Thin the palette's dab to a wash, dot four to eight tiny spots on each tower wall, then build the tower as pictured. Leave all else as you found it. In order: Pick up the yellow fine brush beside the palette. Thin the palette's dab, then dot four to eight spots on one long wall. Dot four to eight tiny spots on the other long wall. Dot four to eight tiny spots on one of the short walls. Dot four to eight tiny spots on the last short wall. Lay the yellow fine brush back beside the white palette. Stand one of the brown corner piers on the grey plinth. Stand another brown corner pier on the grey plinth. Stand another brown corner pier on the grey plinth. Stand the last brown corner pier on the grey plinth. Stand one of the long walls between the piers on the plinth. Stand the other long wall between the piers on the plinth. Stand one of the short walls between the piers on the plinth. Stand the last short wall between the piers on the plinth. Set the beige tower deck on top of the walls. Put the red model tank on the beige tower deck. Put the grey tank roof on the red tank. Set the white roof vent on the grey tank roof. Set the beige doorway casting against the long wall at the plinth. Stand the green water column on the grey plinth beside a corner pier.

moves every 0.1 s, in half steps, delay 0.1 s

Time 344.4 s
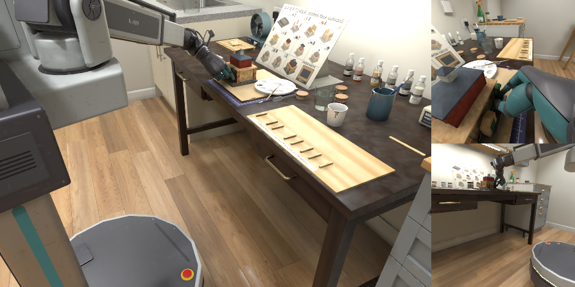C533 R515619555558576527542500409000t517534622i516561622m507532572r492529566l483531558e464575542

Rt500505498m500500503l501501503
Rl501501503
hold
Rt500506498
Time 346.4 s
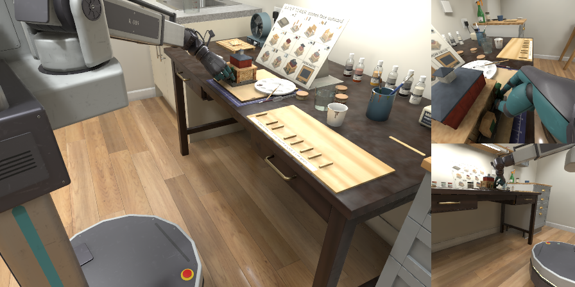C533 R515619554558576527542500409000t517535622i516562622m507533577r492529570l483531562e464575542

R500512500
R503516499500498500500
R503514499
R503510499
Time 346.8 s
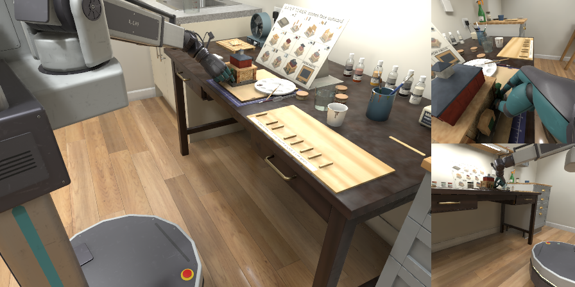C533 R515621555558576528543500410000t517535622i516562622m507533577r492529570l483531562e464577542

R500506500
hold
R503502499
hold
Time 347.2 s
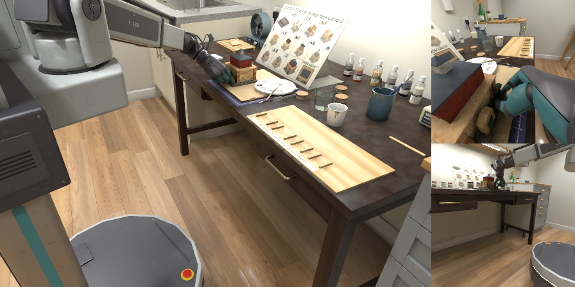C533 R515623555558576528543500410000t517536622i516562622m507533577r492529570l483531562e464578542

hold
hold
hold
hold
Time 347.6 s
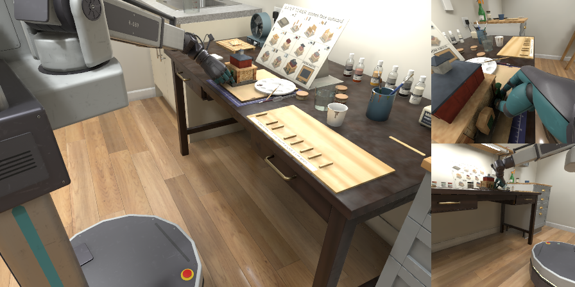C533 R515623555558576528543500410000t517535622i516562622m507533577r492529570l483531562e464578542

hold
hold
hold
hold
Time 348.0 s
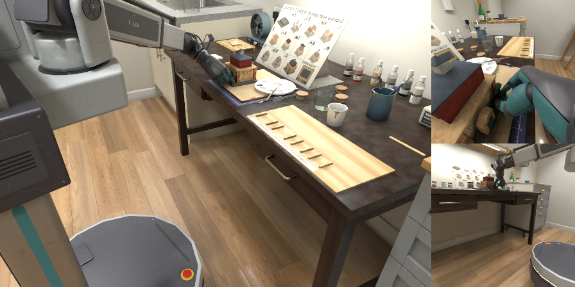C533 R515623555558576528543500410000t517535622i516562622m507533577r492529570l483531562e464578542

hold
Rt500502499i500497499r500500499l501500500
R503498499t499500500i500501500r500501500l501500500
Rt500499500r499500500l500500501
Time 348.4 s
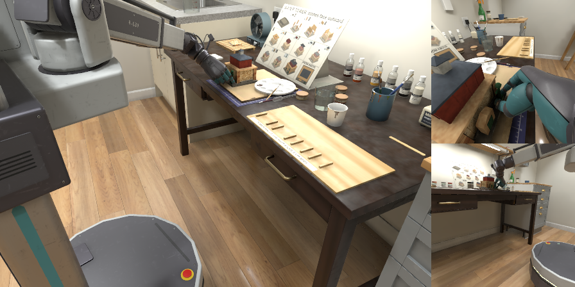C533 R515623555558576528543500410000t517535622i516562622m507533577r492529570l483531562e464578542

Ri500501500r500499500l500500501
Rr500499500
R500500500r500500499
R498496499
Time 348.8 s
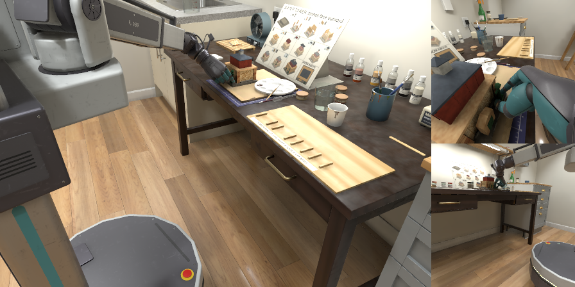C533 R515623555558576528543500410000t516534622i516563622m507533577r492529571l482531562e464578542

R493490495
R487474490
R479458487
R471440486
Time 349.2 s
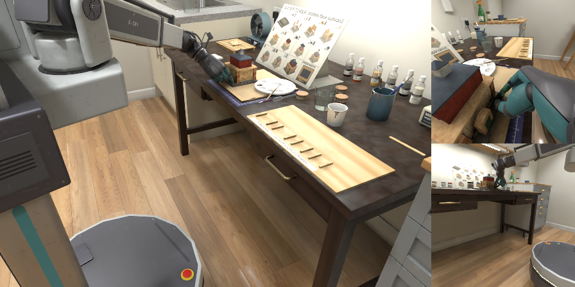C533 R513620554558576528543500410000t517534622i516563622m507533577r492529570l482531562e462576541

R466426483
R464418483
R468422482
R475438487
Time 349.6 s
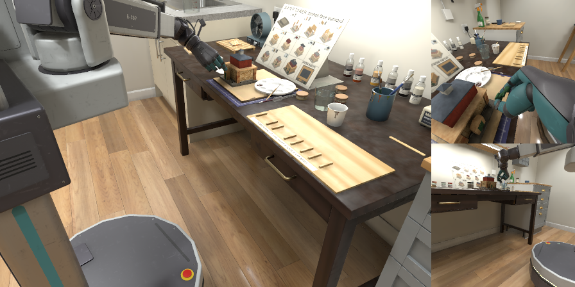C533 R506605550558576528543500410000t517534622i516563622m507533577r492529570l482531562e456563536

R484458491
R493480495
hold
hold
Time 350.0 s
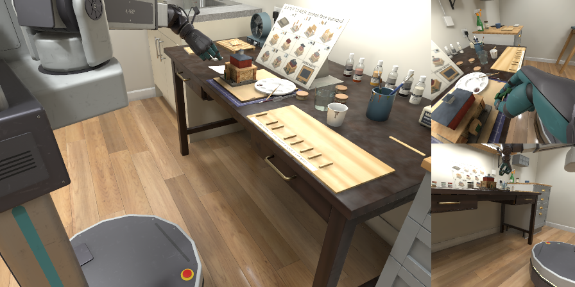C533 R502596548558576528543500410000t517534622i516563622m507533577r492529570l482531562e452555534

hold
hold
hold
hold
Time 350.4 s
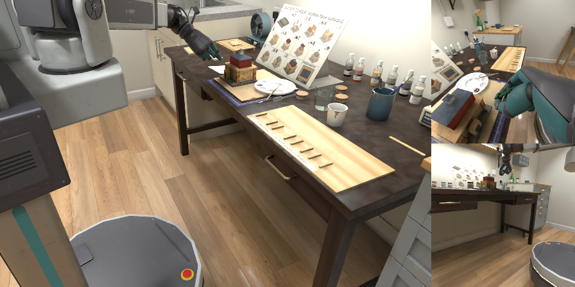C533 R502596548558576528543500410000t517534622i516563622m507533577r492529570l482531562e452555534

hold
hold
hold
hold
